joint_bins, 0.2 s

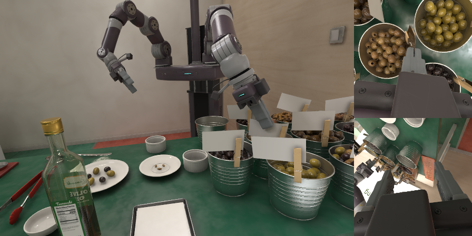R joints 3 33 22 96 62 56 -14, 456 -45 270, -3 73 -68, -61 -55 -57, 72. L joints 30 69 5 48 146 -56 -101, 512 570 193, -15 46 -88, 99 3 -16, 0. Torso joints 769. Camera 1052 690 376, -75 -60 -29, -61 79 -7

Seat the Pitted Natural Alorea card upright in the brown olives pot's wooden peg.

128 128 128 128 128 128 128 197 129 124 130 132 128 133 127 0 128
